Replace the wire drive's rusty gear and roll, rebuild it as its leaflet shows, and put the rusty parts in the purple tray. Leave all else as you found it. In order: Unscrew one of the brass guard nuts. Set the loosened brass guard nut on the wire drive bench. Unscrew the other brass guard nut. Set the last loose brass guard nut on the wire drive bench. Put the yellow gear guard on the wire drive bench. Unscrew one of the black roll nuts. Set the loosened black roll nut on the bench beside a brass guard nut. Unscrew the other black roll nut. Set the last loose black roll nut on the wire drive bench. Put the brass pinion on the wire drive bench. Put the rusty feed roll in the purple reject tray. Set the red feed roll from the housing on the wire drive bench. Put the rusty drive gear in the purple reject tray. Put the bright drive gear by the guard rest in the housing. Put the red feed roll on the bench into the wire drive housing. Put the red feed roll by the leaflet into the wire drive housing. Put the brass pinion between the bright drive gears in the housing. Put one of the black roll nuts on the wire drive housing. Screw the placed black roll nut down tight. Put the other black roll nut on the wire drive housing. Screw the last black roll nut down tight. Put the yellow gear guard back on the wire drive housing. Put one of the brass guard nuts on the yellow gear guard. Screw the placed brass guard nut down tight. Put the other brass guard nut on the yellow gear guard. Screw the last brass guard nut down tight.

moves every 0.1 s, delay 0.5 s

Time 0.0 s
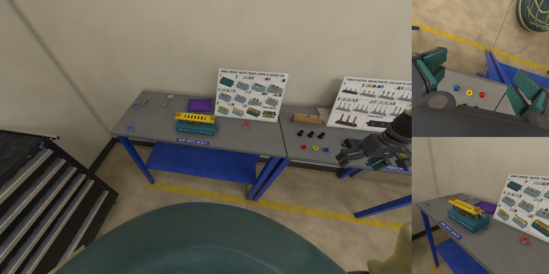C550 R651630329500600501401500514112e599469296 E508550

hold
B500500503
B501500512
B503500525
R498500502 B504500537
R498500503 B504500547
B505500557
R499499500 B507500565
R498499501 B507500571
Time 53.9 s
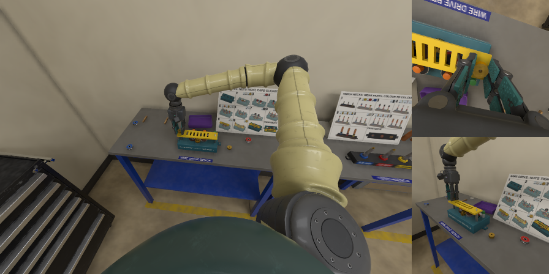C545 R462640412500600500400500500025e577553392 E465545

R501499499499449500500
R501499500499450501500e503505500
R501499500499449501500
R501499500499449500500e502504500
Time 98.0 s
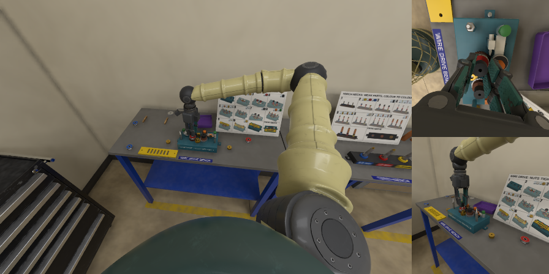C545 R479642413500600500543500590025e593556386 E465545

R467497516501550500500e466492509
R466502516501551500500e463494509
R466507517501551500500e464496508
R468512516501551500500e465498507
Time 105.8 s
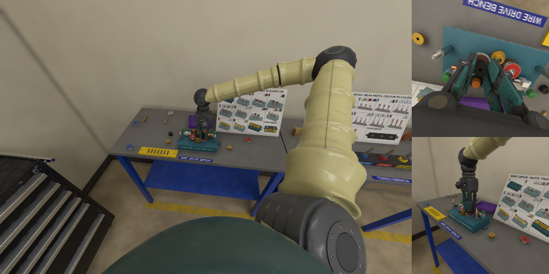C545 R496647411500600500400500500024e602543379 E465545

R500499500499448500500
R500499499500448501500e501505500
R500500499500448501500
R500500500499448501500e502504500
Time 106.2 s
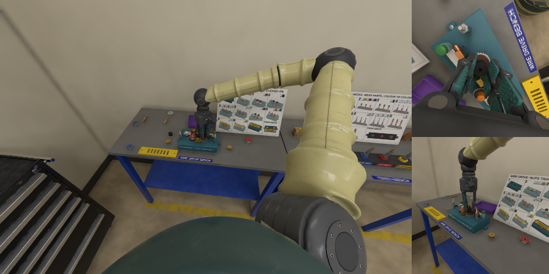C545 R496647411500600500428500430024e603544379 E465545

R500500500499448500500
R500500500500449500500e501503500
R500500500500449500500
R500500500500448500500e502503500
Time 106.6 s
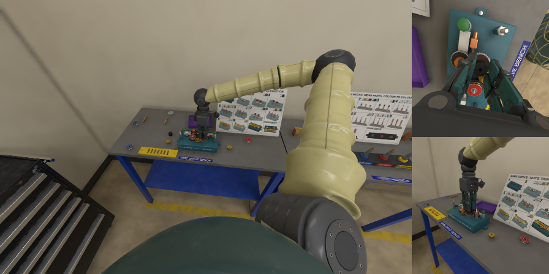C545 R496647411500600500499500400024e603546379 E465545

R500500500500448500500
R500500500500448500500e501503500
R500500500500448500500
R500500500499448500500
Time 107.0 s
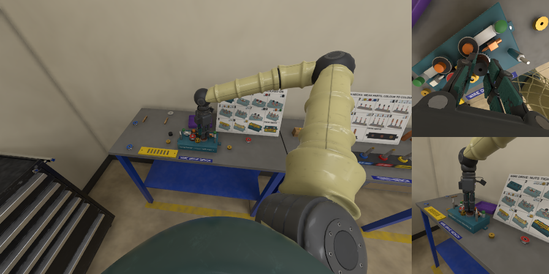C545 R496647411500600500570500428024e604547379 E465545

R500500500499448500500e502502500
R500500500500449501500
R500500500500449501500e501504500
R500500500499448500515
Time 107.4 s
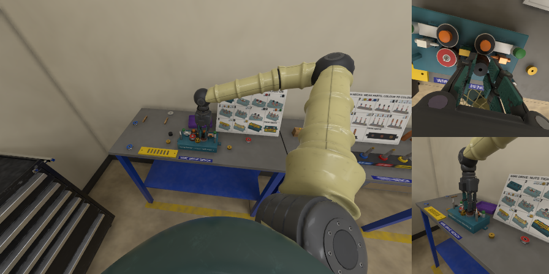C545 R496647411500600500600500498024e604548379 E465545

R500500500499463500511
R500500499500486501500
R499499499500513500500e502503500
R499499499500536500500
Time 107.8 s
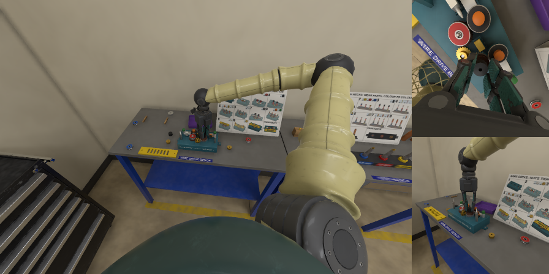C545 R496647411500600500572500569024e605549379 E465545

R499500500500549500500
R499499500500552500500e498497500
R500499499500552499500
R500500499500551499500e500499500
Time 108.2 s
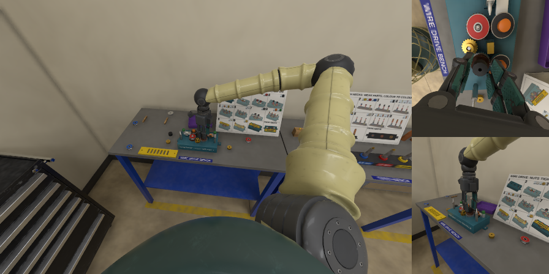C545 R496647411500600500554500584036e605549379 E465545

R499499499501552499500
R500499499501553499500e500499500
R499499499500552500500
R500500499500552500500
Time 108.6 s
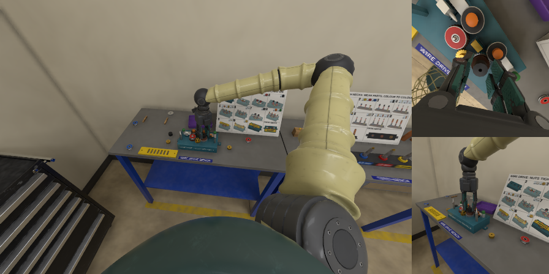C545 R496647411500600499597500524036e604548379 E465545

R500499500500552499500e499498500
R499500500500551499500
R499500500501552500500e499499500
R500499500501552500500
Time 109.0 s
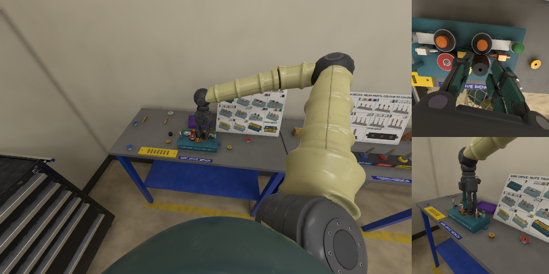C545 R496647411500600500586500449036e604548379 E465545

R500499499500552500500e499499500
R499500499500552499500
R499500499500552499500e499497500
R500499500500552500500
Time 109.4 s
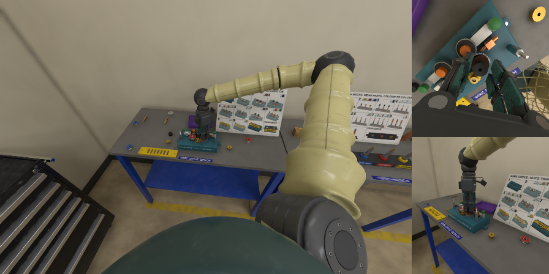C545 R496647411500600500525500403036e604546379 E465545

R501499499500552500500e501499499
R500499499500552499500
R499500500500552499500e497498501
R499500500501552500500
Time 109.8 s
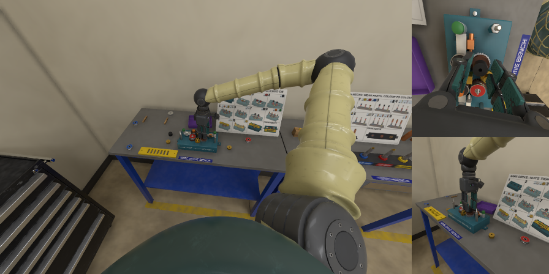C545 R496647411500600500449500414036e603545379 E465545

R500500499501552500500e498498500
R500499499500541500483
R499499500500522500500
R499499500500508500500
